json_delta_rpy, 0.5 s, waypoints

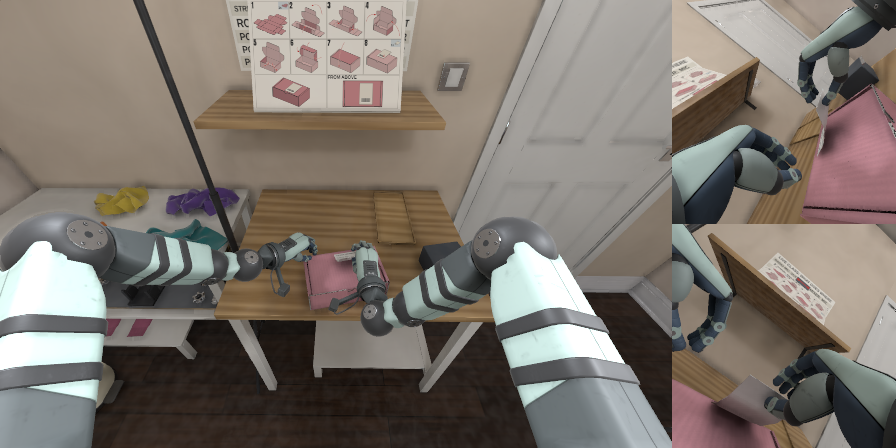R 597 -50 931, 77 19 -60, 63 -12 77, 15, tips 13 26 104, 18 53 106, 4 53 105, -10 53 102. L 609 71 918, 38 -33 -87, -64 58 -50, 4, tips 13 -31 105, 18 -48 105, 3 -48 105, -11 -49 103. Base. Head 0 42. Camera 139 1 1457, 74 0 -67, 0 -100 0

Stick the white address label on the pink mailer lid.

{"right": {"position": {"x": -14.4, "y": -2.8, "z": -27.0}, "rotation": {"roll": -0.1, "pitch": 0.0, "yaw": -0.1}, "thumb": {"thumb_x": 0.5, "thumb_y": 0.0, "thumb_z": 1.0}, "index": {"index_x": 0.0, "index_y": -0.4, "index_z": 0.3}, "middle": {"middle_x": 0.0, "middle_y": 0.1, "middle_z": 0.0}}, "left": {"position": {"x": 0.0, "y": 0.1, "z": 0.0}, "rotation": {"roll": 0.1, "pitch": 0.0, "yaw": 0.0}, "thumb": {"thumb_x": 0.2, "thumb_y": -0.2, "thumb_z": 0.0}, "index": {"index_x": -0.2, "index_y": -0.7, "index_z": 0.3}, "middle": {"middle_x": -0.8, "middle_y": 0.1, "middle_z": 0.4}, "ring": {"ring_x": 0.0, "ring_y": -0.8, "ring_z": 0.0}}}
